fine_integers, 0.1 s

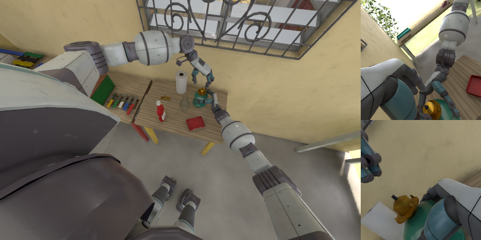R 723 210 84, 1 96 -27, 100 -2 -1, 98, tips 21 -6 154, 30 113 155, 6 111 155. L 701 221 237, 5 -5 -100, -20 98 -6, 56, tips 21 -19 153, 34 -96 155, 9 -96 154. Base. Camera 130 34 835, 39 24 -89, 52 -85 0
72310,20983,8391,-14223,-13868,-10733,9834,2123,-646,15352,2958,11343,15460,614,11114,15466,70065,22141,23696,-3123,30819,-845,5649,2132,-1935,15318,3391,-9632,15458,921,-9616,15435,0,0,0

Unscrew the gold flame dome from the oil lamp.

72323,20906,8397,-14206,-13857,-10735,8335,2188,2792,15663,2935,8233,15268,598,9357,15247,71720,20938,21991,1077,31312,-77,5654,2148,-1887,15319,3394,-9642,15458,922,-9607,15436,-8,-2,0
